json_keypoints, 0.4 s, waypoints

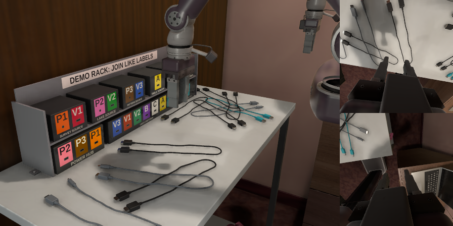R 256 -465 231, 1 0 -100, 2 -100 0, 44. L 467 230 180, 1 0 -100, 2 -100 0, 44. Base. Camera 38 977 490, 48 -79 -38, -85 -52 1
{"right": {"points": [255.1, -465.5, 351.4, 255.6, -433.7, 231.4, 256.9, -497.3, 231.4]}, "left": {"points": [465.7, 230.1, 299.6, 467.4, 198.4, 179.6, 466.3, 262.0, 179.6]}, "base": [0.0, 0.0, 0.000]}

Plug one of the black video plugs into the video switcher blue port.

{"right": {"points": [293.8, -337.4, 398.2, 312.0, -306.3, 281.1, 324.5, -354.6, 280.8]}, "left": {"points": [551.2, 236.3, 206.7, 587.7, 219.2, 90.7, 573.3, 269.1, 90.5]}, "base": [0.1, 0.0, 0.000]}
